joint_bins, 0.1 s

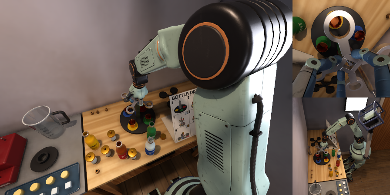R joints -5 15 108 1 41 4, 476 51 194, 15 4 -99, 99 -1 15, 30, tips 0 -7 144, 27 15 146, -27 15 146. Torso joints 282. Base. Camera 46 179 712, 63 -26 -73, -39 -92 0

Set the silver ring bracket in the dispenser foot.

128 129 128 128 127 128 27 128 128 128 128 128 128 128 128 128 128 128 128 128
